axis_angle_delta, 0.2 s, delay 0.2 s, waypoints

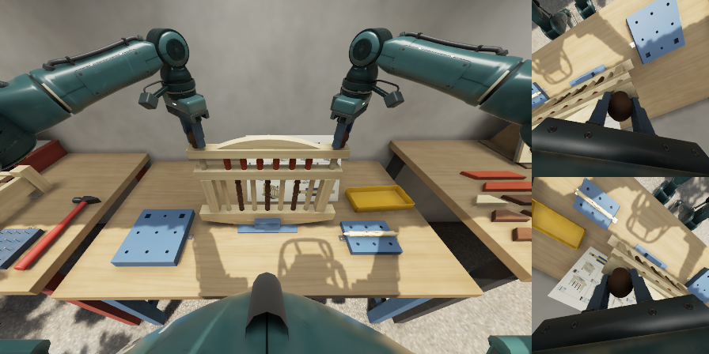R 548 -205 388, 0 0 -100, -75 67 0, 35. L 545 195 388, 0 0 -100, 63 78 0, 35. Base. Head 0 42. Camera 113 0 639, 75 0 -66, 0 -100 0

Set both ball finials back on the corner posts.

right position: 0.1 0.0 -0.1; rotation: 0.00 0.00 -1.00 51.9; gripper: 0.0
left position: 0.1 0.0 -0.2; rotation: 0.01 -0.01 -1.00 51.8; gripper: 0.0
base: 0.0 0.0 0.0
head: -0.3 -0.1
